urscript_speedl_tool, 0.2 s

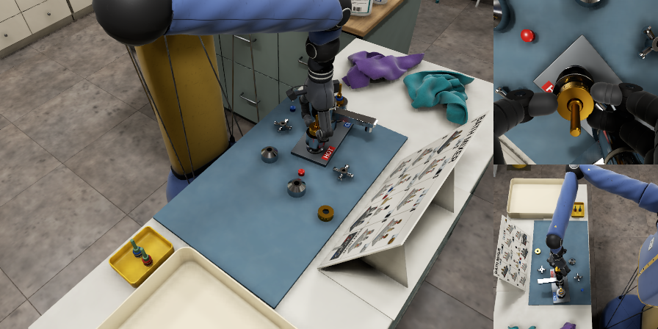R 135 791 829, 0 100 0, -20 0 98, 30, tips 0 -29 159, 15 24 160, -15 23 159. Camera 885, -5 74 67, 100 7 0

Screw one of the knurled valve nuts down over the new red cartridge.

speedl(in_tool([0.002, -0.002, -0.004, 0.01, 0.00, -1.29]), a=5)
rq_move(198)
set_thumb([0.000, -0.009, -0.005])
set_index([0.000, 0.010, 0.000])
set_middle([0.000, 0.020, 0.002])
